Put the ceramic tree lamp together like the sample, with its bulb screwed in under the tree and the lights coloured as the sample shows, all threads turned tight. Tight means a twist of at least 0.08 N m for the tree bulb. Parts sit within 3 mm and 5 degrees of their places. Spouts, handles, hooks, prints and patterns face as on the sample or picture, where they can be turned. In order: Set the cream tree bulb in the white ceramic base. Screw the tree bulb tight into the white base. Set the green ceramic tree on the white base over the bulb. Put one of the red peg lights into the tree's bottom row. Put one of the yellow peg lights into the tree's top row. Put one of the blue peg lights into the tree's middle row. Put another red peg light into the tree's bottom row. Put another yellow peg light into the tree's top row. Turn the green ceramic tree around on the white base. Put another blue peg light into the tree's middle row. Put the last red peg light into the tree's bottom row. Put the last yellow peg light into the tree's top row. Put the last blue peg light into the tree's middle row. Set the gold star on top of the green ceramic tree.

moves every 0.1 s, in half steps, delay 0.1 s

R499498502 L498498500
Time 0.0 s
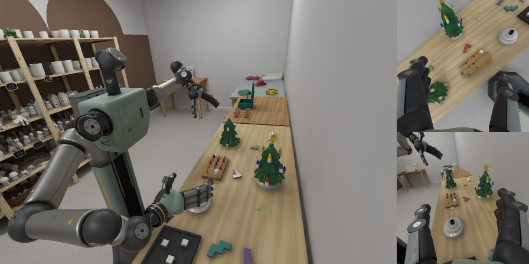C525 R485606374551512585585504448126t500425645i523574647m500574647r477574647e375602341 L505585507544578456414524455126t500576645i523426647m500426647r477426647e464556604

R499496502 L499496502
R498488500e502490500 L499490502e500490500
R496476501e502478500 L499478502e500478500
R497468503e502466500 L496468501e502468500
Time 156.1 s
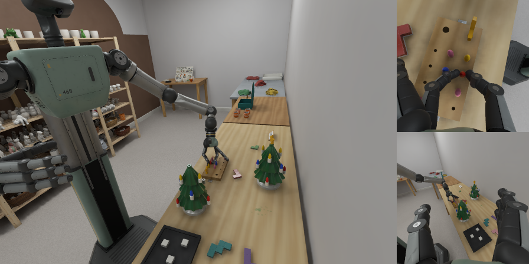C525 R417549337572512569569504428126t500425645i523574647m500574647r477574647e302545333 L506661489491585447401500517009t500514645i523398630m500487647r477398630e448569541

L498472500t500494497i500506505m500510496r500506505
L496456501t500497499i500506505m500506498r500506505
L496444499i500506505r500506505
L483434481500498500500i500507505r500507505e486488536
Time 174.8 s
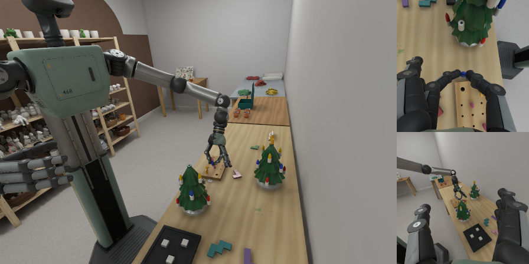C525 R417549337571512569569504428126t500425645i523574647m500574647r477574647e302545333 L508634445471584454416500554008t500514645i523419644m500489647r477414642e470547514

L481474412500530500500i500502501e516452371
L482480426500526500500e502458374
L481484445500518498500e496474415
L477492466501510498500e494488460
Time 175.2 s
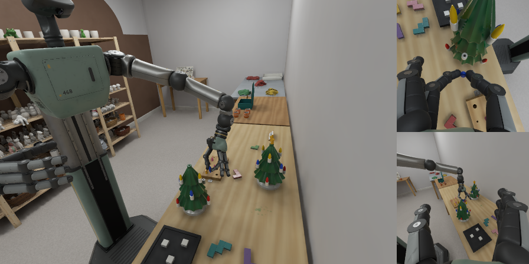C525 R417549336571511569569504428126t500425645i523574647m500574647r477574647e302545333 L505629427463584460427500568008t500514645i523420645m500489647r477414642e472538491

L475504483e497500486
L477504489e497506497
L485502496e497506497
hold
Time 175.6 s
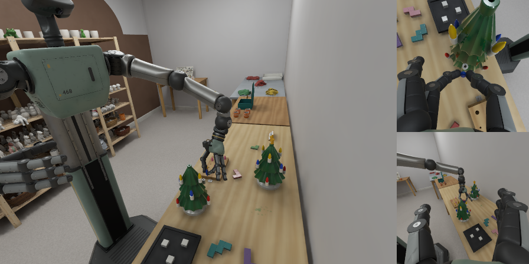C525 R417549337571512569569504428126t500425645i523574647m500574647r477574647e302545333 L501630424462584461428500570008t500514645i523421645m500489647r477414642e472538491

hold
hold
hold
hold
hold
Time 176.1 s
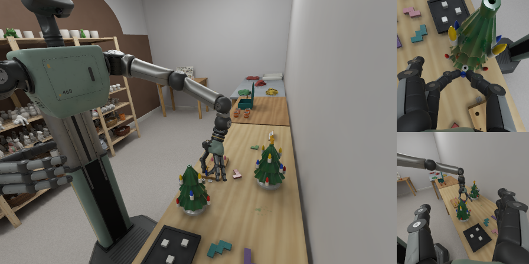C525 R417549337572511569569504428126t500425645i523574647m500574647r477574647e302545333 L501630424462584461428500570008t500514645i523421645m500489647r477414642e472538491

L496498507
hold
hold
hold
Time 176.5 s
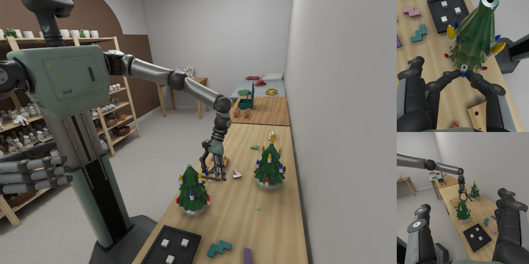C525 R417549337571511569569504428126t500425645i523574647m500574647r477574647e302545333 L501630424462584461428500570008t500514645i523421645m500489647r477414642e472539492

L487498497
L477498491
L478498493
L485498496
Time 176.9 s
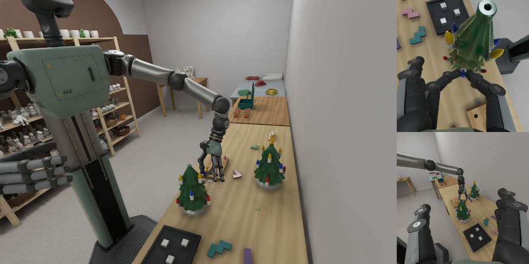C525 R417549337571511569569504428126t500425645i523574647m500574647r477574647e302545333 L498630422462584461428500570008t500514645i523421645m500489647r477414642e472540495

L490504500
L494506501
L496508501
L497508503
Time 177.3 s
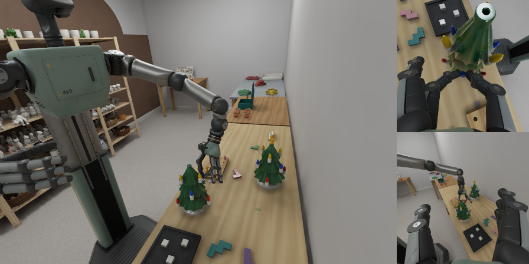C525 R417549337572511569569504428126t500425645i523574647m500574647r477574647e302545333 L497631422462584461428500570008t500514645i523421645m500489647r477414642e472540494

L497508503
L497506503
L497508503
L497510505
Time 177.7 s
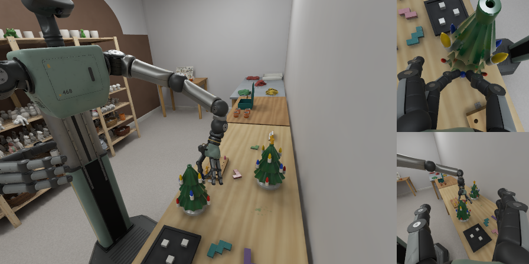C525 R417549337572511569569504428126t500425645i523574647m500574647r477574647e302545333 L496634422462584461428500570008t500514645i523421645m500489647r477414642e471541493

hold
L499500504
hold
hold
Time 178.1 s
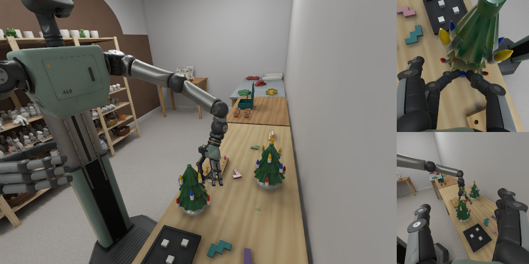C525 R417549337571511569569504428126t500425645i523574647m500574647r477574647e302545333 L497635422462584461428500570008t500514645i523421645m500489647r477414642e471542493

hold
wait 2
L498498500
hold
hold
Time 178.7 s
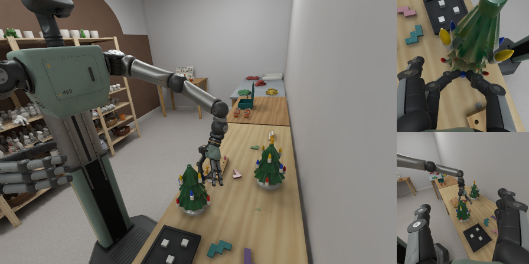C525 R417549337572511569569504428126t500425645i523574647m500574647r477574647e302545333 L497635422462584461428500570008t500514645i523421645m500489647r477413642e471542492

hold
Lt500496498m500507497r500499499
Lt500501500m500501500r500499500
Lm500499500
